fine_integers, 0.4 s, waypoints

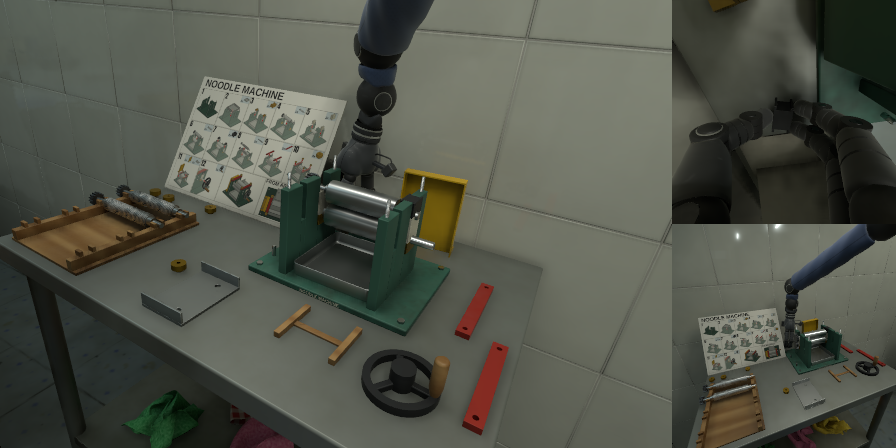R 906 -510 830, 8 14 -99, -74 67 3, 23, tips 0 -25 177, 15 21 179, -15 18 178. Camera 60 -482 1193, 91 -1 -42, 3 -100 8
90580,-51013,82996,-12249,27505,1423,2270,0,-2540,17668,1517,2130,17861,-1517,1830,17847

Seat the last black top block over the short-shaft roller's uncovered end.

90576,-51029,82994,-12250,27510,1424,365,0,-700,16937,1517,565,17330,-1517,604,17313
